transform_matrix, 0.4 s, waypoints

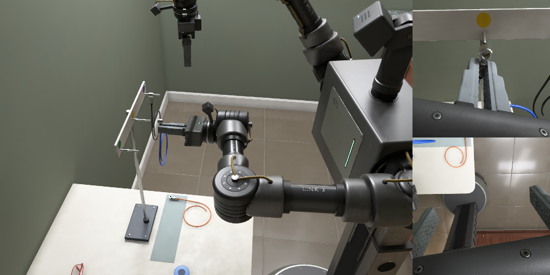R 524 -312 1415, 0 0 -100, 0 -100 0, 110. L 608 -120 1280, 98 -21 0, -20 -95 -24, 8. Camera 558 746 1992, -7 -75 -66, -100 9 0
right matrix: 1.000 0.000 0.000 0.524 0.000 -1.000 0.001 -0.312 0.000 -0.001 -1.000 1.415; gripper: 0.110
left matrix: -0.048 -0.204 0.978 0.608 -0.238 -0.948 -0.209 -0.120 0.970 -0.243 -0.003 1.280; gripper: 0.008

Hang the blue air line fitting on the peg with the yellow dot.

right matrix: 1.000 0.000 0.000 0.524 0.000 -1.000 0.000 -0.312 0.000 0.000 -1.000 1.415
left matrix: -0.048 -0.204 0.978 0.618 -0.229 -0.951 -0.209 -0.121 0.972 -0.234 -0.001 1.280; gripper: 0.000
